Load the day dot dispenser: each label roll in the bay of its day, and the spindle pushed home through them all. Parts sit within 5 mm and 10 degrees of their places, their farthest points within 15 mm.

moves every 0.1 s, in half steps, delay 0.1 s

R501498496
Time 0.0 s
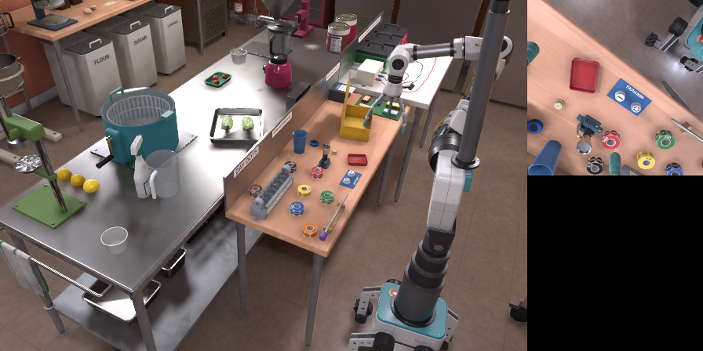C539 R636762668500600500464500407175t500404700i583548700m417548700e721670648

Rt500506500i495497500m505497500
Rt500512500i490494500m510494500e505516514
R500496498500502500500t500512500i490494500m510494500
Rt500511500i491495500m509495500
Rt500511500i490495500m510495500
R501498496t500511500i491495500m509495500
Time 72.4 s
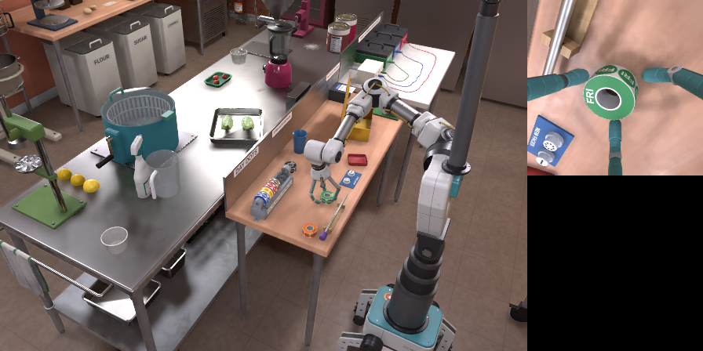C539 R570825615525596515414515548066t500462699i534519699m465520700e616721660

Rt500505500i496498500m504497500
Rt500499500i496498500m501500500
Ri496497500
Ri496497500
Ri496497500
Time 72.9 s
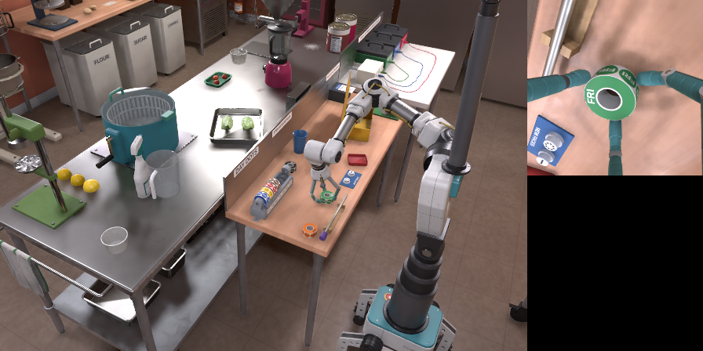C539 R570825615525596515414515548060t500462700i528516699m467520700e616721660

Ri496498500
Rt500501500i499500500m501499500
Rt500507498i493496498m508495498
Rt500512498i487493496m515491497
Rt500515497i482490495m519489496
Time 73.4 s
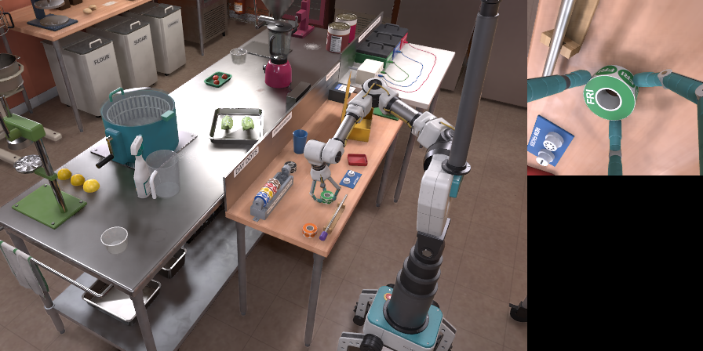C539 R570825615525596515414515548057t500463699i525514699m467519700e616721660

R500494498m518489496
R500480498i483491495
R500460498500500502500
R500428498495500505500m518488496
R500404500489498510500
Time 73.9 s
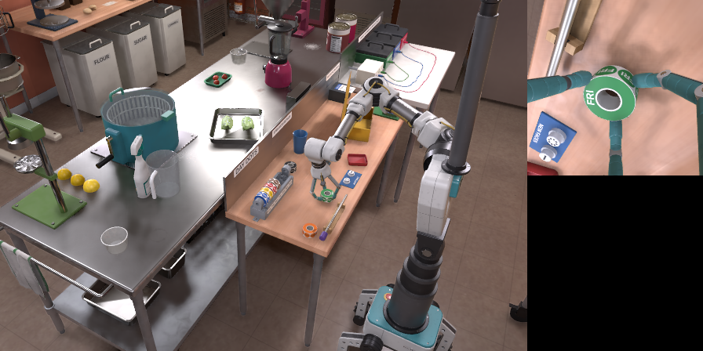C539 R570823615525596515414515548054t500465699i524514699m468519699e616720660

R497396503482494516500e570458535
R492404508476490523500e588470545
R488420509471488528500e597486550
R483436510468488530500e596504547
R476448513466490531500e593514542
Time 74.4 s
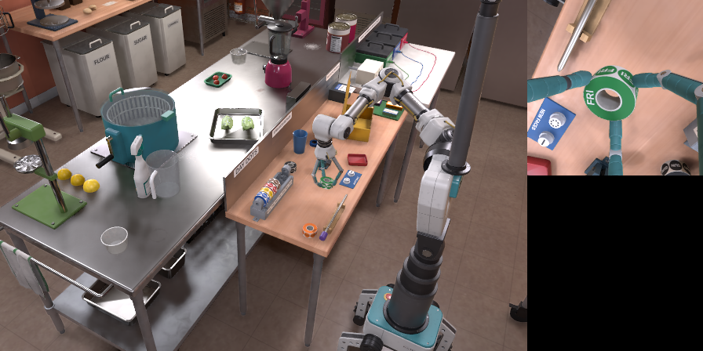C539 R567803615510600500409508541054t500465699i524514699m468519699e631712667

R470458513466490531500e587524539
R466466515466488531500
R462472514468488531500
R458476515468488531500
R455480516468488531500
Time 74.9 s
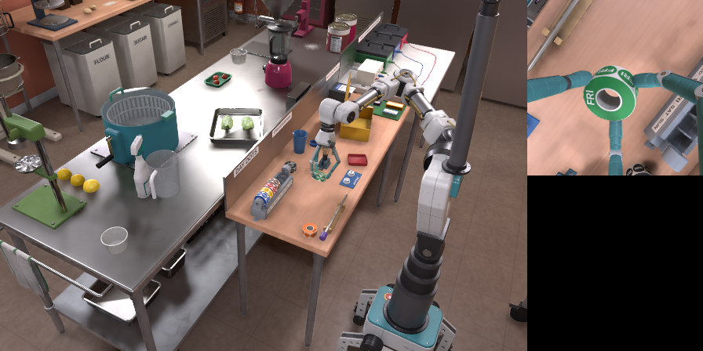C539 R559795617488596476406497533054t500465699i524514699m468519699e648717675

R451484517468490531500
R446488518468490531500
R442490519468490531500
R438494518468488531500
R436498518468488531500
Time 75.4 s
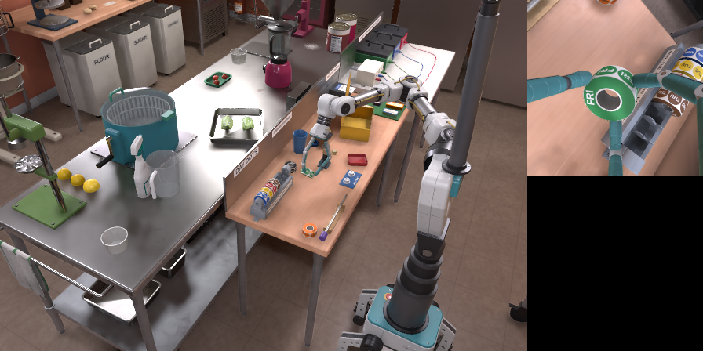C539 R547792620471583453405483528054t500465699i524514699m468519699e656726678

R434500519468488531500
R432502519468490531500e480552497
R430504518466490531500e471558493
R428508516466490531500e460566488
R428512516468490531500e453576483
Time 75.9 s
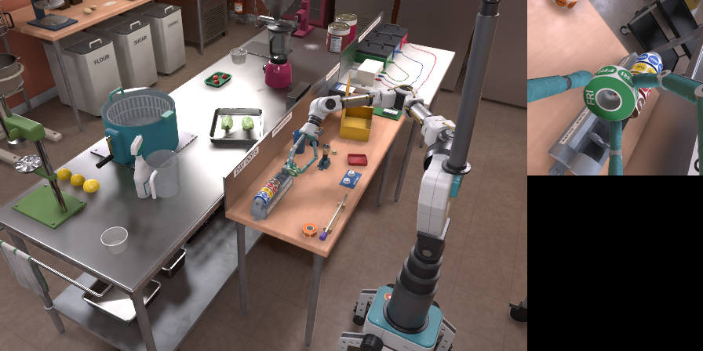C539 R531791623460562433409468526054t500465699i524514699m468519699e653736678

R430518516468490531500e442580476
R435524513468490531500e439586469
R450528511470490530500e444582468
R466530506476492525500i483492495m518488495e452578468
R483520502484496517500e473556477
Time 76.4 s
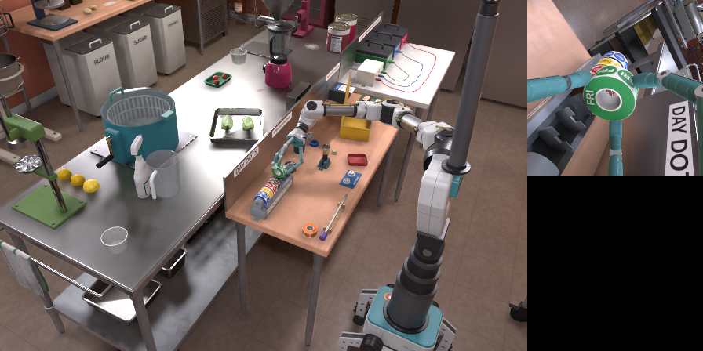C539 R518794625455535418415455528054t500465699i524514699m468519699e642752673

R494510499
hold
hold
hold
R500506498500500502500
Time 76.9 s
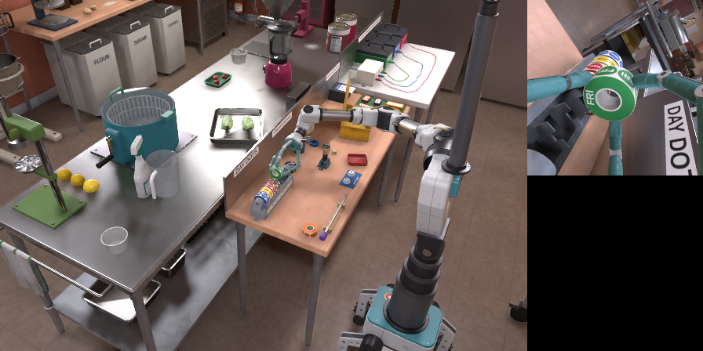C539 R516796626454528416417452529054t500465699i524514699m468519699e639759670

R500518498e492528490
R501532496498498501500e490540483
R501542496
R501544496502500500500
R501544496504500499500
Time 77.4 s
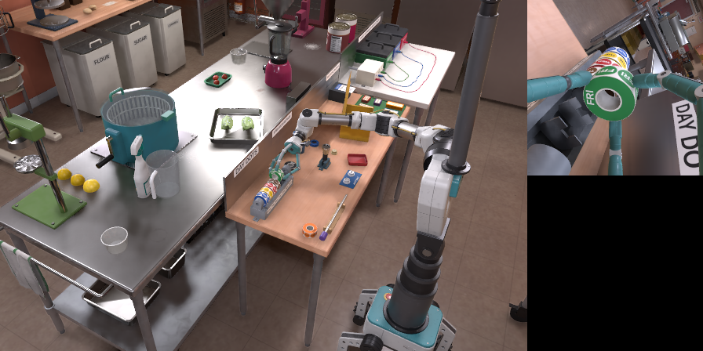C539 R516802625455527415417452529054t500465699i524514699m468519699e638764669

R501536496
R501528496503500497500t500510498i488494496m513491497
R501516496t500503499i496498499m505497499
Rt500499500i501500500m500501500
Rt500499500i501501500m499501500
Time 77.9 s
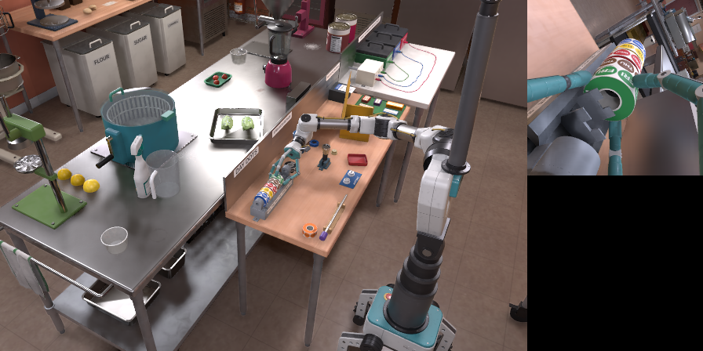C539 R516808626455529416417453528055t500464699i524514699m467519699e637767667

Rt500498500i501501500m499501500
Rt500498500i502501500m498501500
Rt500495500i506503500m496502500
Rt500494500i511506500m495502500
Rt500497500m497501500
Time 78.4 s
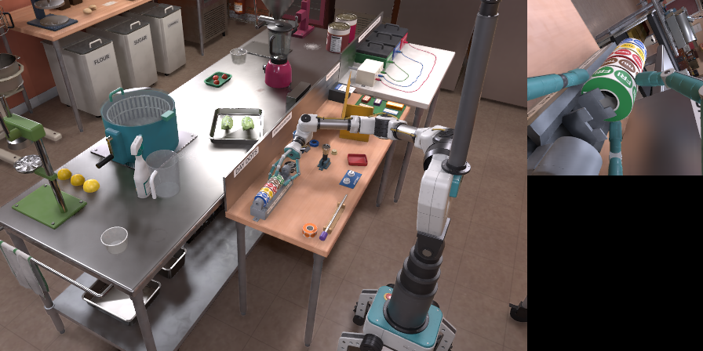C539 R516809625455529416417453528065t500459699i529517699m463522699e637767667

Rm500499500
Rm500499500
R500486498
R500470498
R501444494503504495500m501500500
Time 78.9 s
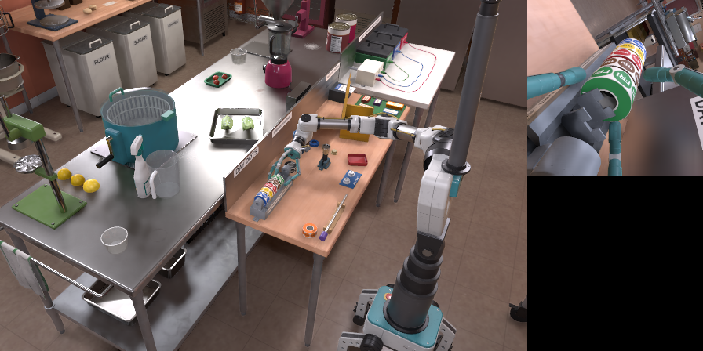C539 R516809625455529416416453528073t500457699i536521699m462522699e637767667

R504420491510510486500e524444528
R508412485514516477500e535424535
R511416480518520469500e533412534
R513434472518522465500e527414527
R514446466519524463500
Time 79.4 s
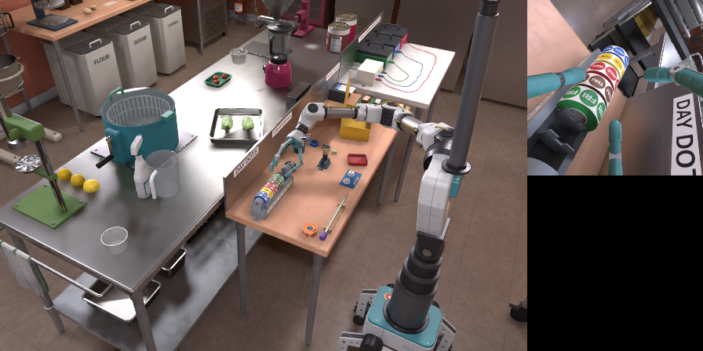C539 R517794624453542423413462532073t500457699i536521699m463522699e642755673

R515458461519526463500
R518466457519526461500
R519474453519526461500
R520480449519524461500
R522484443519524463500
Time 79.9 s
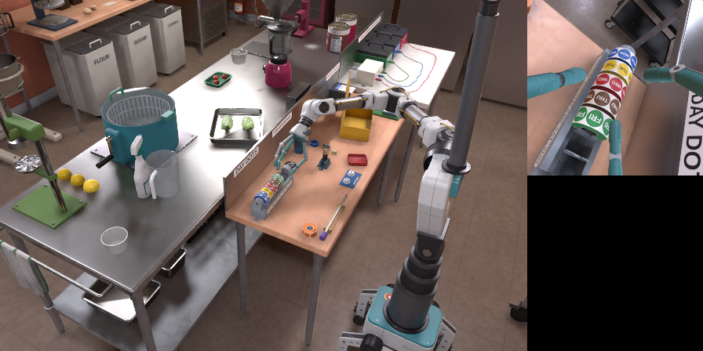C539 R520788617455565438412481544073t500457699i536521699m463522699e644738676

R524488440519524463500e470432487
R525494436519526461500e461432481
R526498434519526461500e453436474
R527502430519526461500e446442469
R529504429519524461500e437442461
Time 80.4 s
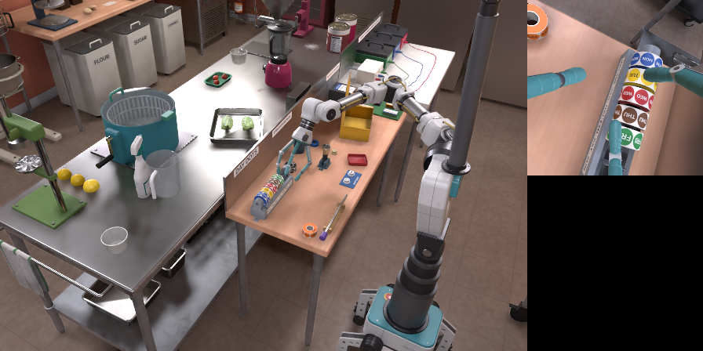C539 R526788606466583456419497558073t500457699i536521699m463522699e637723672

R530508425519524461500
R531512423519524461500
R531516421519524463500
R531518419519524463500
R532524417519524463500
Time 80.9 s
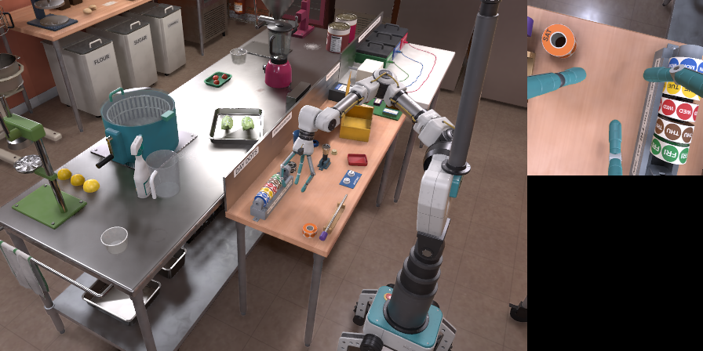C539 R533791591484595472431509572073t500457699i536521699m463522699e622712663

R532526415521526462500
R532532415521526462500e414478412
R532538415519524461500
R532546417519524463500
R531554421519524463500
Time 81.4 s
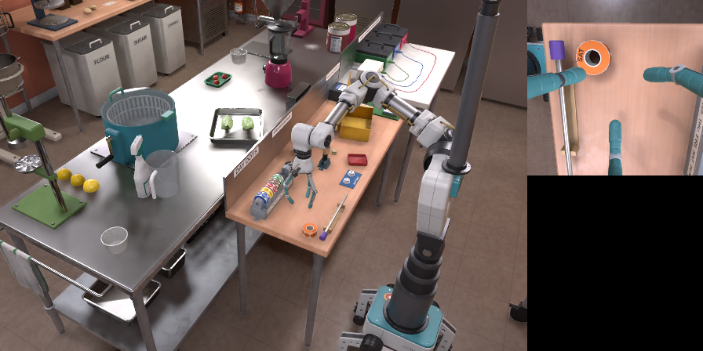C539 R540798577505599486447515583073t500457699i536521699m463522699e605706646

R524558434518522465500
R517560453515520471500e442532425
R509548471511514480500
hold
hold
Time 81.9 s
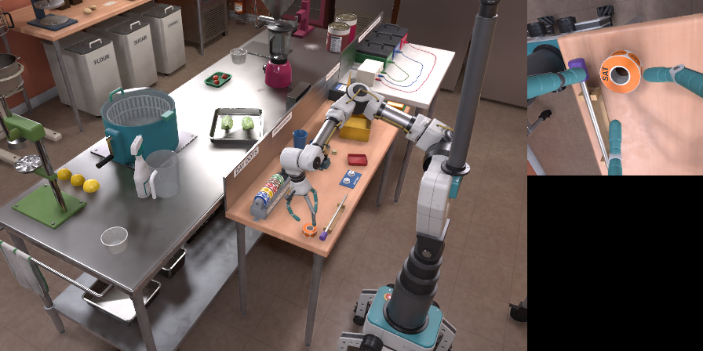C539 R546810565527596495464515592073t500457699i536521699m463522699e591711629

R503500497500500498500
hold
hold
R500512498
R499528498
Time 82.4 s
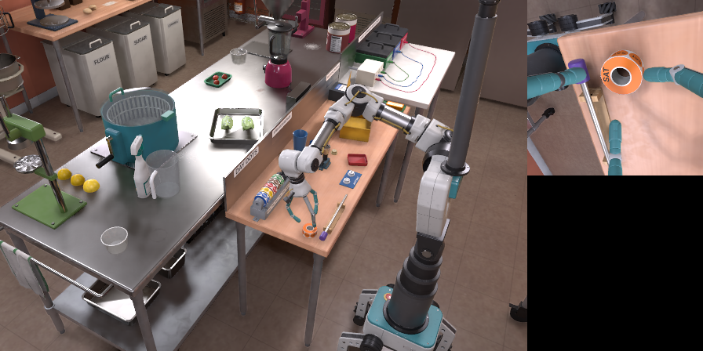C539 R546811565529596495465515592073t500457699i536521699m463522699e590712627

R499544498
R499552498
R500552498
R500548498
R500536498
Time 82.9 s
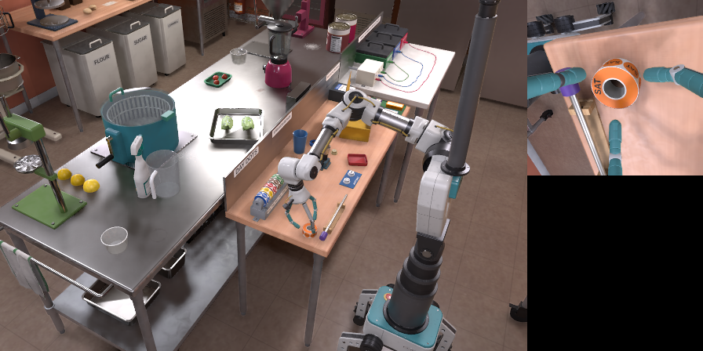C539 R546820565529596495465515592073t500457699i536521699m463522699e588717627

R501526496
hold
R500504498
R500500498
hold
hold
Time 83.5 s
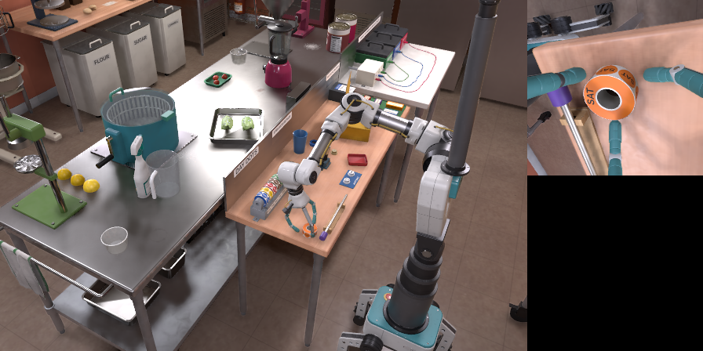C539 R546825565529596495465515592073t500457699i536521699m463522699e587720626

hold
Rt500502500i498499500m502498500
Rt500505500i496498500m504497500
Rm504497500
Rt500504500i496498500m504498500
Rt500504500i496497500m504498500
Rt500504500m500501500
Rt500499500i496498500
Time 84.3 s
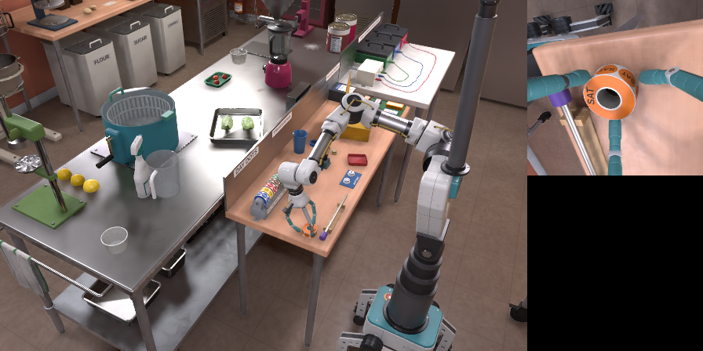C539 R546825565529596495465515592062t500462699i532519699m467519700e587720626

Ri496498500m499500500
Ri496498500
Ri496498500
Ri496498500
Ri496498500
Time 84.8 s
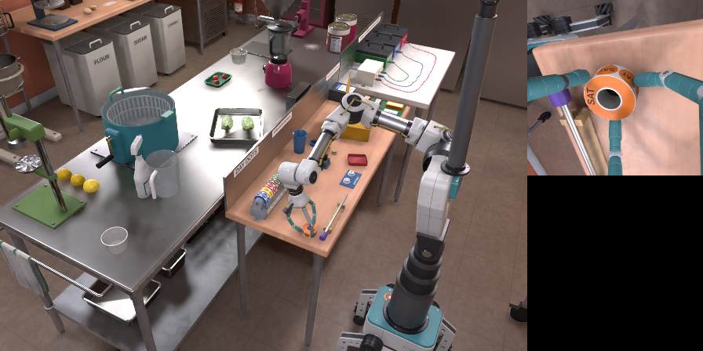C539 R546825565529596495465515592059t500462699i526515699m466520700e587720626

Rt500503500i497498499m504498499
Rt500508499i491495497m511494498
Rt500513498i485491495m518490496
Rt500513497i484491495m518489496
R500496498
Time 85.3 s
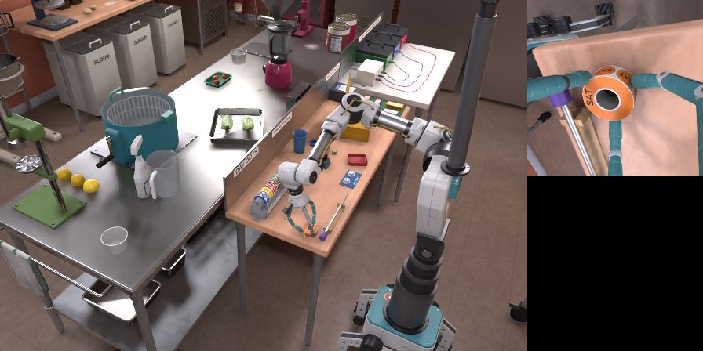C539 R546825565529596495465515592054t500464699i523513699m468519699e588720626

R500480498e502488499
R500458498501500502500m517488496e509472504
R502426500498496508500i484492495e521450517
R503404505494492515500
R503400513488486524500
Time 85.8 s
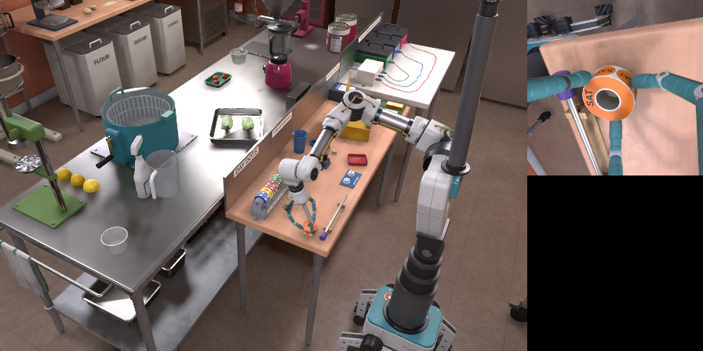C539 R546819565527596496464514592053t500464698i523513699m468519699e589716627

R504408519484480531500
R502424527482476535500
R500438533481476537500
R497452538481476537500
R494460544481476537500
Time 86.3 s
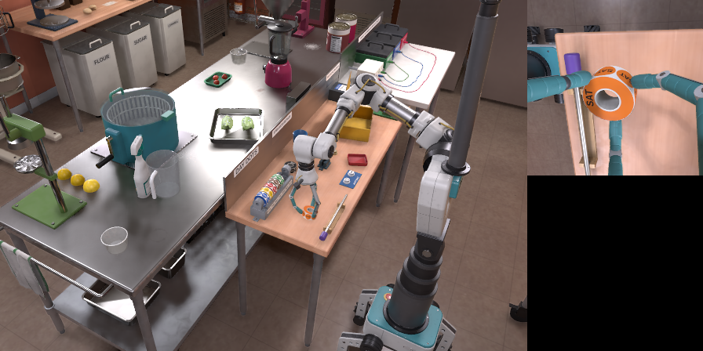C539 R545802569507599487449514585053t500464698i522513699m468519699e602706642

R492468550481474537500e587514586
R490472553479474538500
R486478558481476539500
R485480562481476539500
R482484566481476539500
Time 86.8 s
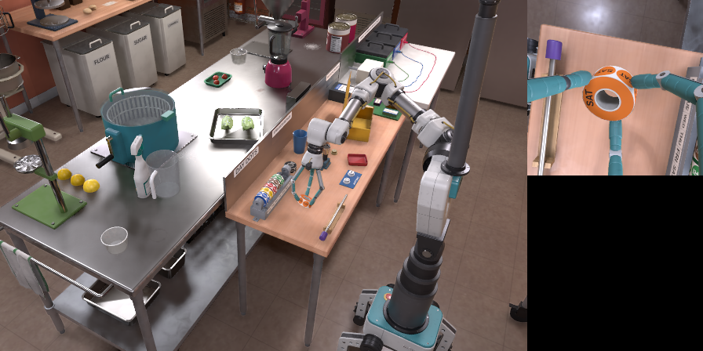C539 R541795579484595473431509572053t500464698i522513699m468519699e620709660

R482486570481476539500
R481492574481476539500e592560555
R478494577481476539500e586560545
R475494580481476539500
R474498582481476539500
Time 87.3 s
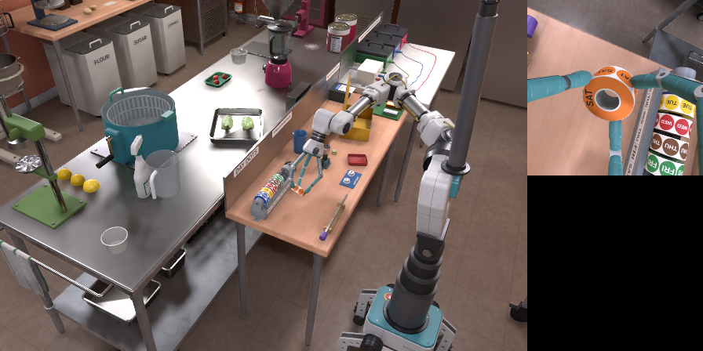C539 R536792593465582455419498558053t500464698i522513699m468519699e639720673

R472500586483476539500
R471502588482476541500
R469504587482476541500
R469506589480476541500
R467510589481476539500
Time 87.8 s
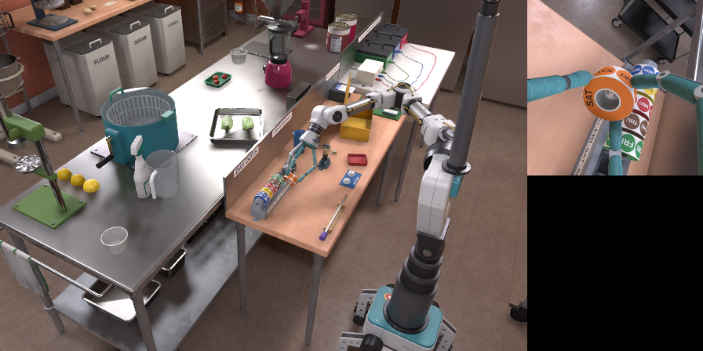C539 R529791610454563438413481545053t500464698i522513698m468519699e651735677

R467512587481476539500
R466516582483474539500
R470520575483476539500e448572475
R476526558483478537500
R485526539486482532500i485493496
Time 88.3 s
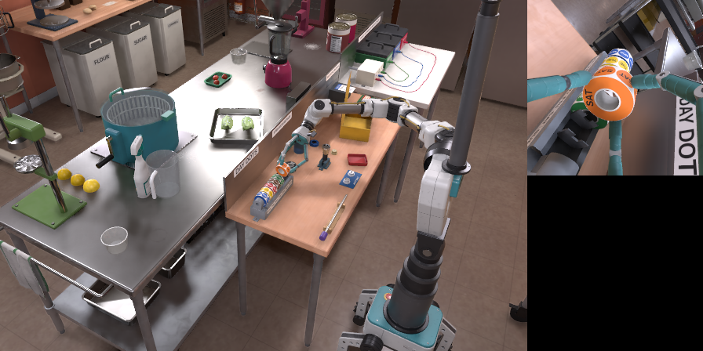C539 R522793628452541422413462533053t500464698i522513698m467519699e647752675

R493518521491488520500
hold
hold
R500498498
hold
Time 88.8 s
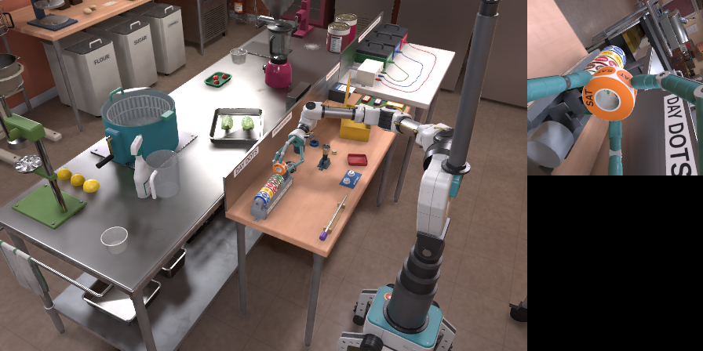C539 R520796633454528416417453529053t500464698i522513699m467519699e641759671

hold
R501506496
R503518497500500502500
R503530497e493534488
R500538498e491538486
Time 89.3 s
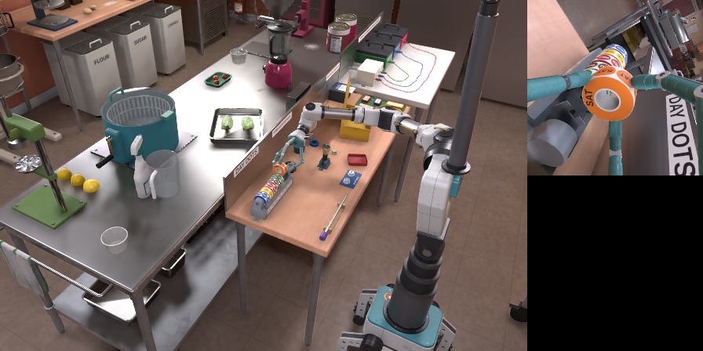C539 R520798633454528416417452529053t500464698i522513699m467519699e641759671

R501542496502500499500
R501542496507500496500
R501534496507500496500
R501524496507500496500t500509499i489494497m513491497
R501514496t500503499i496498499m505497499
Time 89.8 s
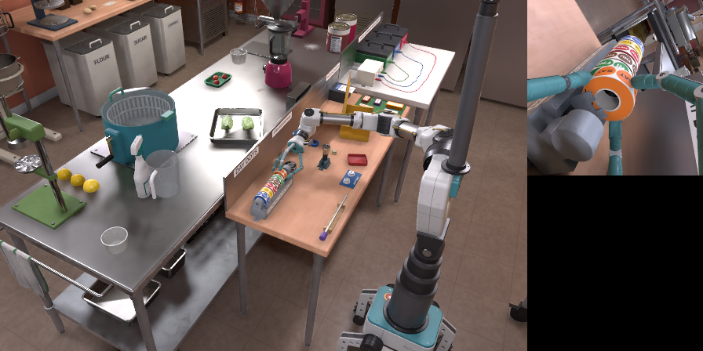C539 R520807633455531416416453528053t500464698i522513699m467519699e640764669

Rt500499500i501500500m499500500
Rt500499500i501501500m499501500
R501498496t500499500i502501500m499501500
Rt500498500i502501500m498501500
Rt500494500i506504500m496502500
